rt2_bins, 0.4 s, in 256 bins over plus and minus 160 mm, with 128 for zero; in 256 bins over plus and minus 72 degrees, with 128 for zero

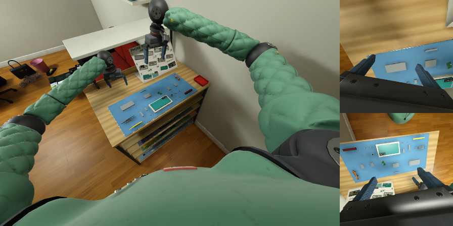R 752 -82 382, -4 19 -98, -50 85 18, 110. L 864 205 151, 0 0 -100, 0 -100 0, 110. Base. Camera 136 -17 752, 53 -13 -83, -24 -97 0

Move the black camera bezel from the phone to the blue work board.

0 134 105 130 114 125 120 0 128 128 128 128 128 128 0 128 128 128
